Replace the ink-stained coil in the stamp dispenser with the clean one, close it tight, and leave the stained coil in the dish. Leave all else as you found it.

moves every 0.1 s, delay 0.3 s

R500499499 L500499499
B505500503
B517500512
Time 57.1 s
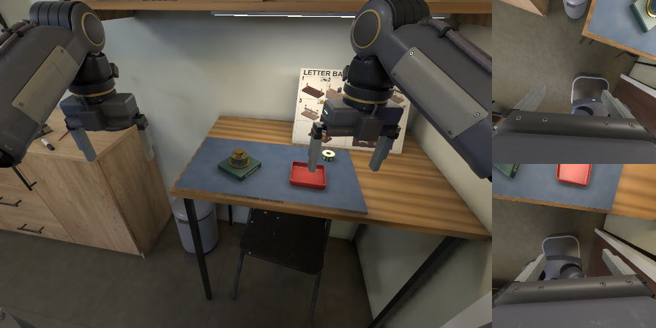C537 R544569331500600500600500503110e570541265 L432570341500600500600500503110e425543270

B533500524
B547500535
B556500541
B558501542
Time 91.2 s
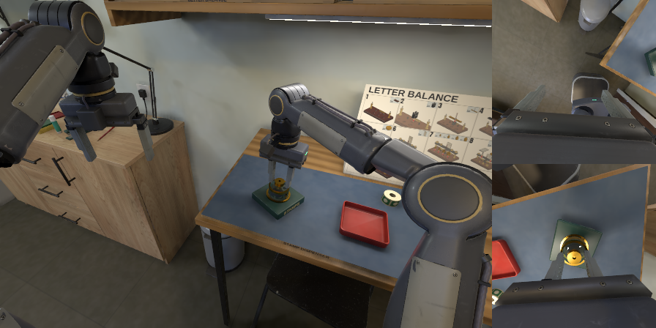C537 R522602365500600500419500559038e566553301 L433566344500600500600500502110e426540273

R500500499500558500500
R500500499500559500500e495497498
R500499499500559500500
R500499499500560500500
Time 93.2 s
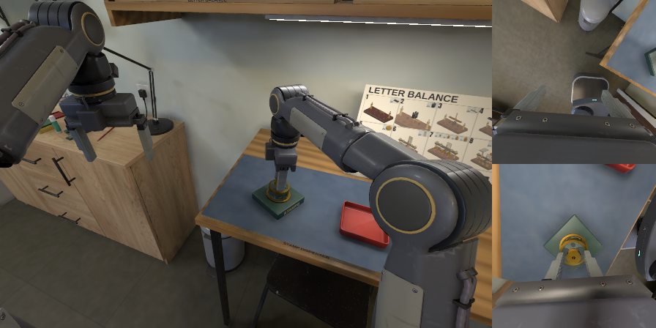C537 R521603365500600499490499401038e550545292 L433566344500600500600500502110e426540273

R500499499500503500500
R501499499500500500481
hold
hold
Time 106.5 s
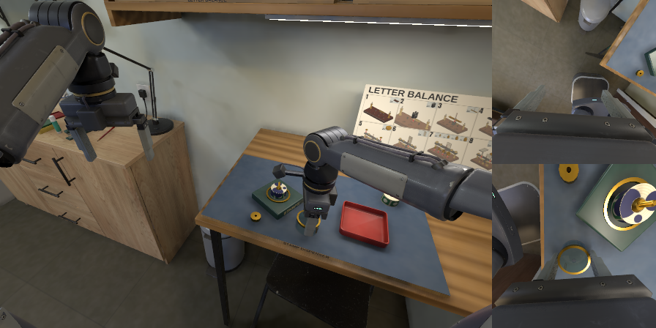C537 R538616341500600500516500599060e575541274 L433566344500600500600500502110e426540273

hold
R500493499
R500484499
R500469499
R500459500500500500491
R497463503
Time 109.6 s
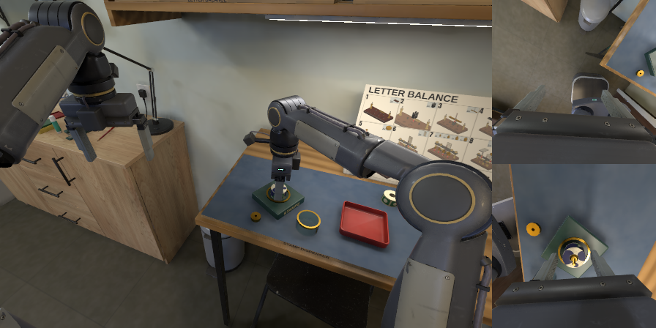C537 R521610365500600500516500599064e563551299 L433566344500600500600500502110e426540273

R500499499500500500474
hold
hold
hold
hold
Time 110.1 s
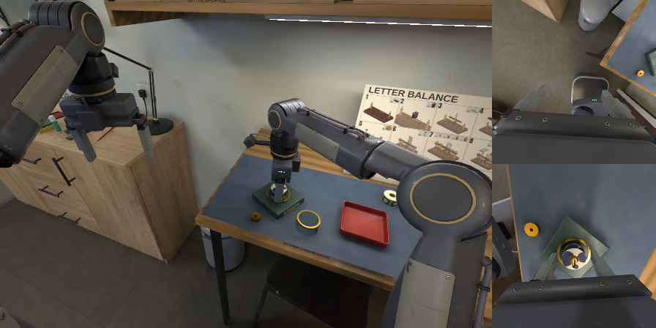C537 R522611365500600500516500599064e563551299 L433566344500600500600500502110e426540273

hold
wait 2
R500497499
R500494499
R500488499
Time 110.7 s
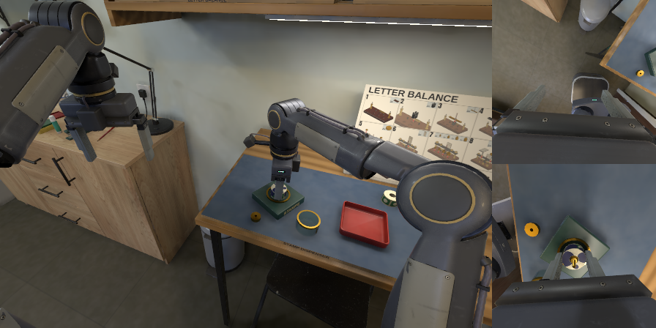C537 R522611365500600500516500599043e563551299 L433566344500600500600500502110e426540273

R500482499
R500475499
R500472499
R500476499
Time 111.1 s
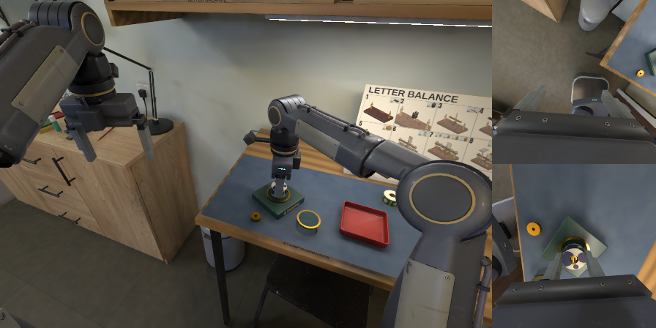C537 R522608365500600500516500599043e563551299 L433566344500600500600500502110e426540273

R501485499
R506493497
R513497494
R526499488
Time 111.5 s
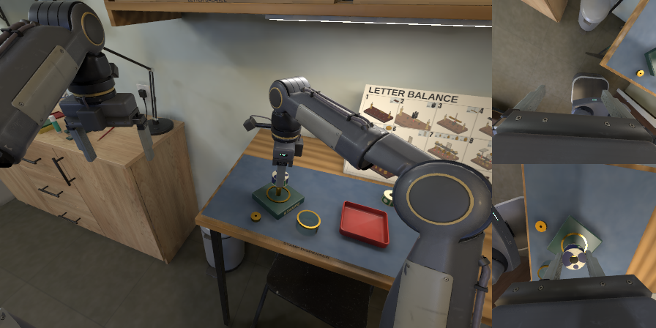C537 R521598365500600500516500599043e561550299 L433566344500600500600500502110e426540273

R537499483
R545499480
R547499479
R549500479
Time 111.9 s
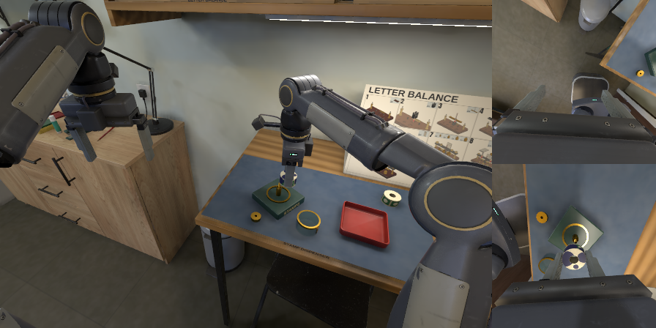C537 R531597361500600500516500599043e567547292 L433566344500600500600500502110e426540273

R548500479
R549503478
R547508478
R546517479
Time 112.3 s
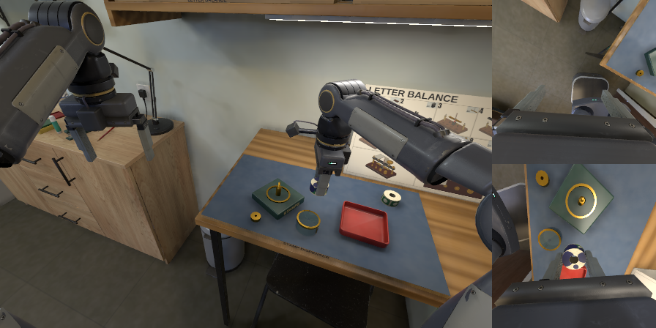C537 R548597354500600500516500599043e574544283 L433566344500600500600500502110e426540273

R541523482
R531521486
R520513491
R509505495
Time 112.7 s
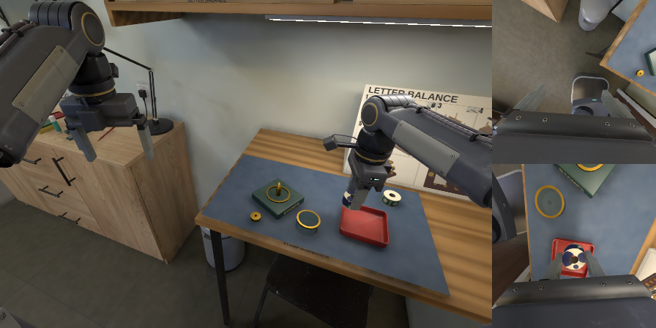C537 R567602346500600500516500599043e579541270 L433566344500600500600500502110e426540273

hold
hold
hold
hold
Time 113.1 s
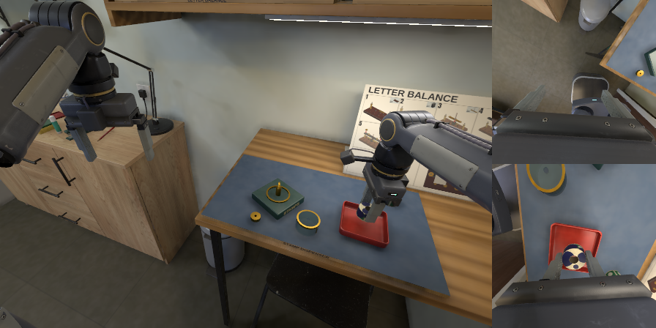C537 R574607343500600500516500599043e580541265 L433566344500600500600500502110e426540273

R499503497
R500507495
R500512495
R500515497
R500514499
R500511499
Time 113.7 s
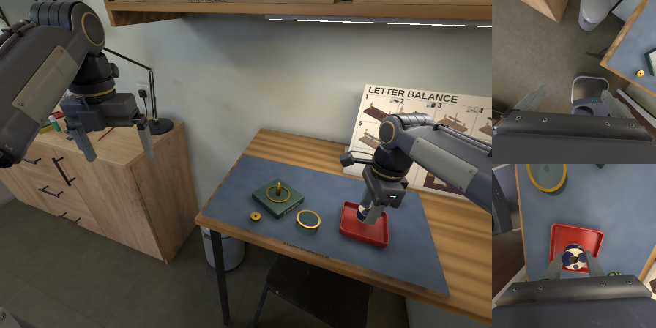C537 R574609342500600500516500599043e580541265 L433566344500600500600500502110e426540273

R500508499
R500505499500500500513
hold
hold
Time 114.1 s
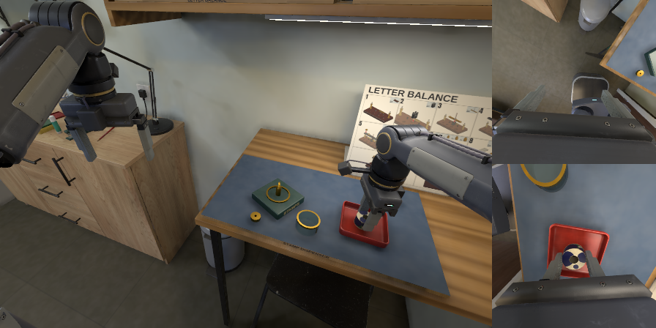C537 R574614342500600500516500599043e580541265 L433566344500600500600500502110e426540273

hold
hold
hold
hold
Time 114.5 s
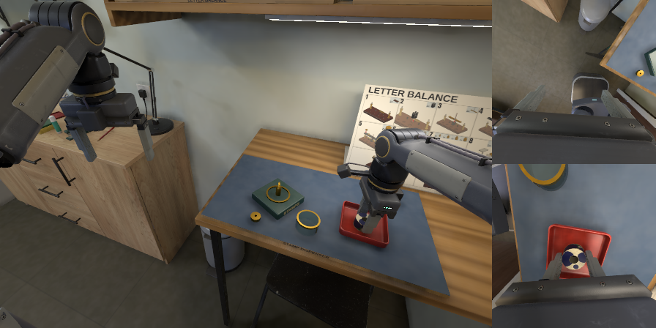C537 R574616342500600500516500599056e580541265 L433566344500600500600500502110e426540273

hold
R500496499
R500491499
R499484499
R500479500500500500508
R505481503
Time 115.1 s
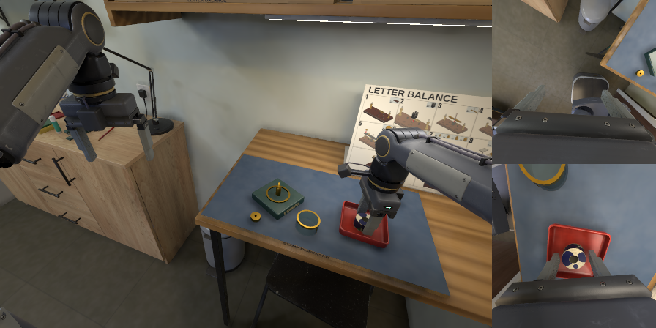C537 R574614342500600500516500599056e580541265 L433566344500600500600500502110e426540273

R511488508
R522494517
R533498524
R541500530
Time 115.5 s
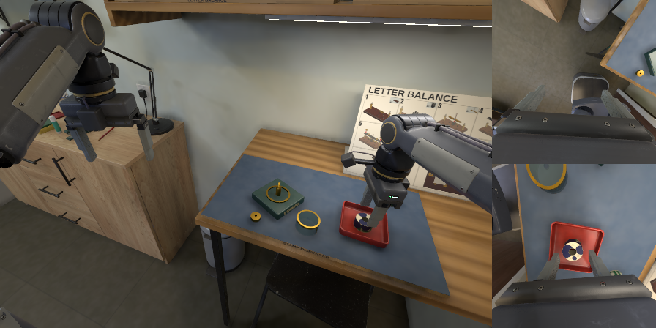C537 R575608343500600500516500599056e580541265 L433566344500600500600500502110e426540273

R542500531
R542499532
R537499528
R528500520
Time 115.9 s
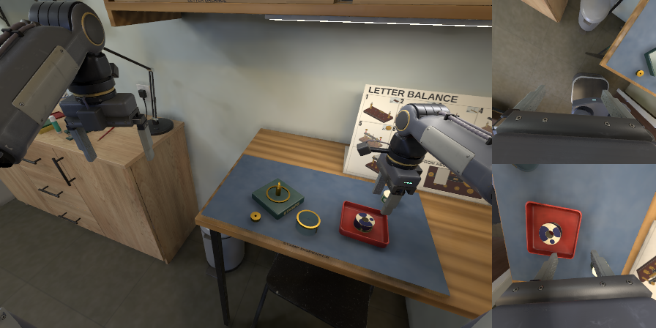C537 R591607355500600499516501599064e584546277 L433566344500600500600500502110e426540273

R517500512
R508499505
hold
hold
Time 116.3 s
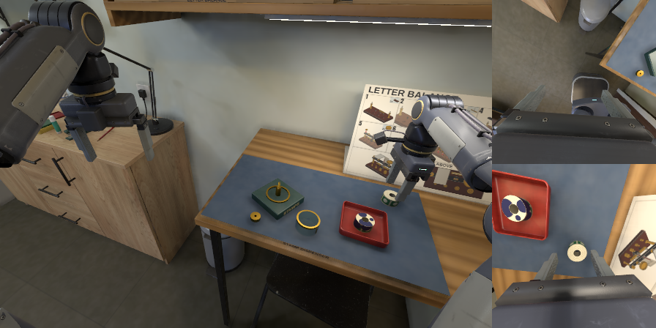C537 R602607363500600499516501599064e586552286 L433566344500600500600500502110e425540273

hold
hold
R499499500
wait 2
R499499499
hold
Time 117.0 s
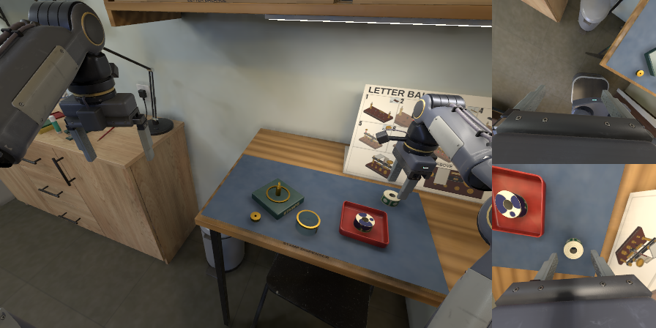C537 R604607365500600500516500599064e587553288 L433566344500600500600500502110e425540273

hold
R499503498
R499508497
R499514497e505502497
R500517499
R500516499
R499512499
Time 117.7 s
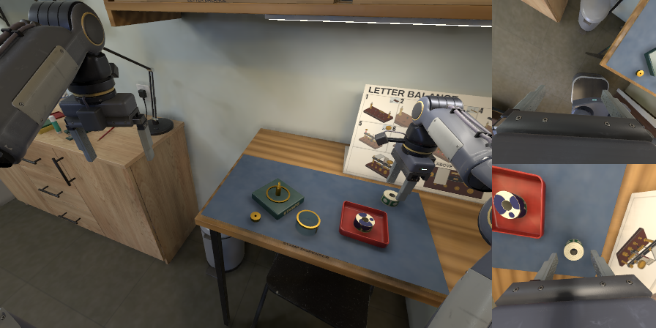C537 R603609364500600499516500599064e587553288 L433566344500600500600500502110e426540273

R499508499
R500505500
hold
hold
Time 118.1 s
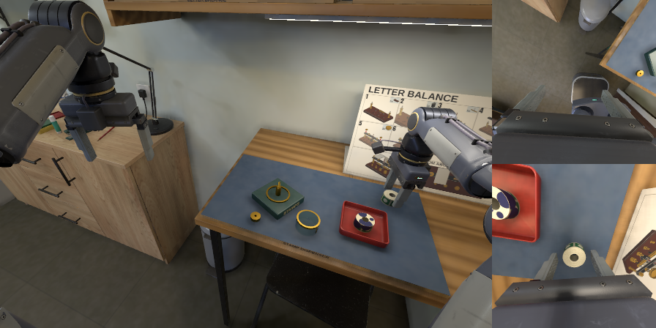C537 R603615364500600499516501599064e588554287 L433566344500600500600500502110e426540273

R499499499501500500474
hold
hold
hold
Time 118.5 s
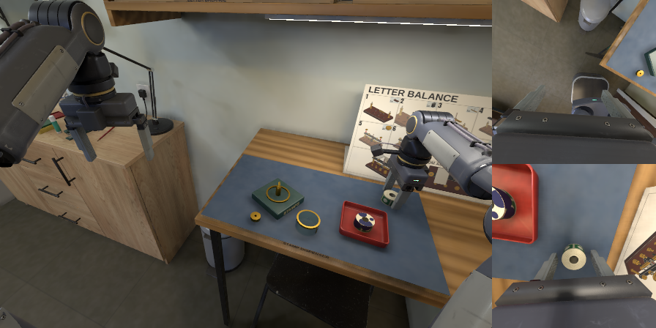C537 R604617364500600500516500599064e589554287 L433566344500600500600500502110e426540273

hold
hold
hold
hold
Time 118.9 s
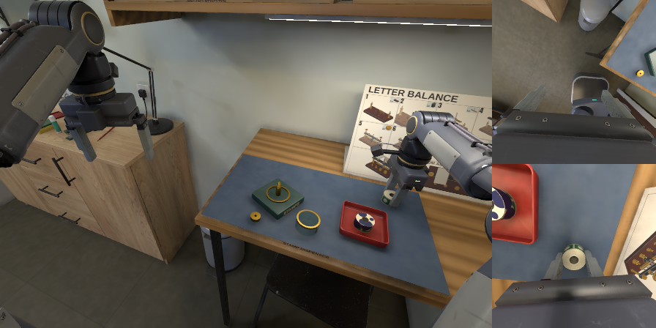C537 R603617364500600500516500599040e589554287 L433566344500600500600500502110e426540273

R500494499
R499488499
R493476499
R485468499
R471463499
R459464499
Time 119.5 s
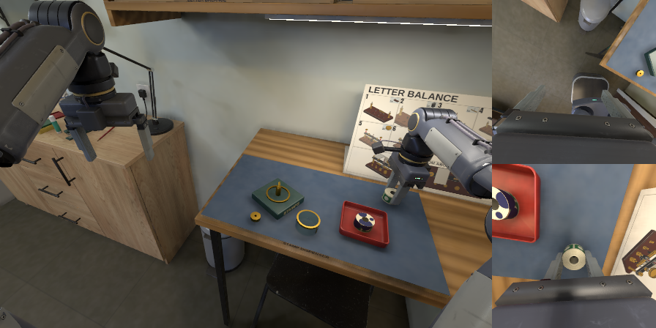C537 R603614364500600500516500599040e588554287 L433566344500600500600500502110e425540273

R450472500
R446481500
R445492500
R446497500
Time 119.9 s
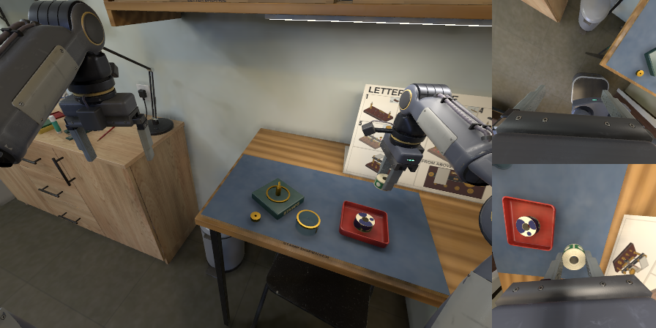C537 R590600364500600500516499599040e584551286 L433566344500600500600500502110e426540273

R445499500
R445499500
R444499500
R446500499
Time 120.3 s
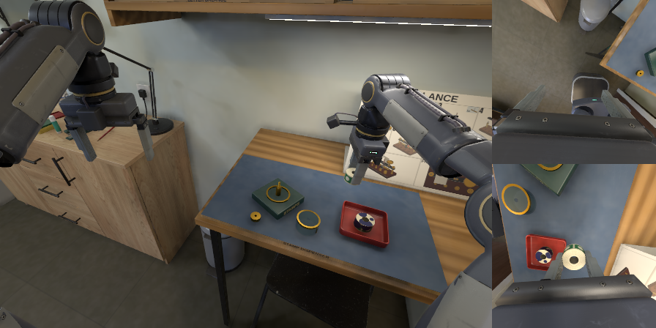C537 R568597365501600500516500599040e578548287 L433566344500600500600500502110e426540273

R445500499
R445499500
R448499500
R454499500
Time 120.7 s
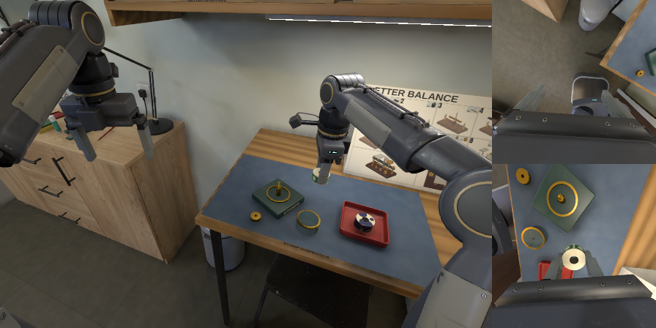C537 R546597365501600500516500599040e571547290 L433566344500600500600500502110e426540273

R465499500
R478500500
R490500499
hold
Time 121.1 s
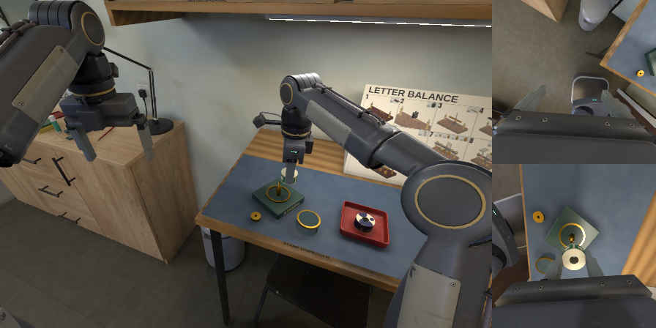C537 R525596365501600500516500599040e562548296 L433566344500600500600500502110e426540273

hold
hold
hold
hold
R502499499
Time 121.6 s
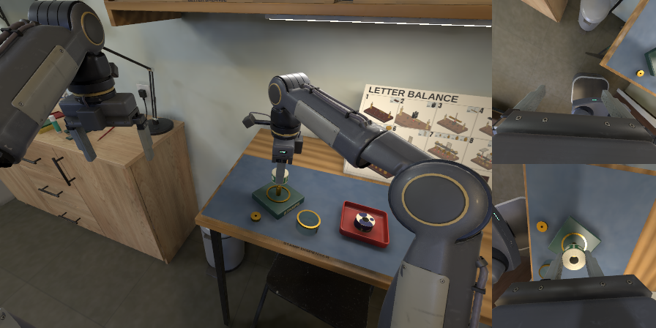C537 R521597365500600500516500599040e559549298 L433566344500600500600500502110e426540273

hold
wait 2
R500504499
R500508499
R500512499
